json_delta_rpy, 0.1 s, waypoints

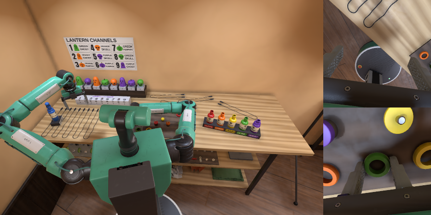R 507 -51 23, -1 -1 -100, -29 -96 1, 43. L 558 310 302, 0 -1 -100, 29 -96 0, 110. Base. Camera -415 -48 1010, 74 -15 -65, -22 -97 -2

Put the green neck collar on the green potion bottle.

{"right": {"position": {"x": -12.7, "y": -51.6, "z": 49.7}, "rotation": {"roll": 0.2, "pitch": -0.2, "yaw": -0.8}, "grip": 0.30}, "left": {"position": {"x": 0.0, "y": -0.3, "z": 0.1}, "rotation": {"roll": 0.1, "pitch": 0.0, "yaw": -0.2}}, "base": {"forward": -0.1, "left": 1.0, "turn_left": 0.0}}
